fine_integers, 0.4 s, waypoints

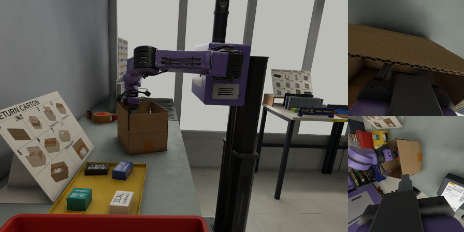R 422 -285 269, 0 71 -71, 26 -68 -68, 0. L 439 -83 112, 0 0 -100, 33 -95 0, 63. Base. Camera 336 1055 438, -10 -96 -25, -100 8 5
42157,-28508,26924,-23398,-3109,-1323,0,43915,-8322,11223,-30970,-5189,-22,6306,0,0,0

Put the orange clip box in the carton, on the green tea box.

42140,-28535,26972,-23401,-3117,-1334,0,44293,-5560,22103,-30991,-4979,93,6306,-4,-1,2
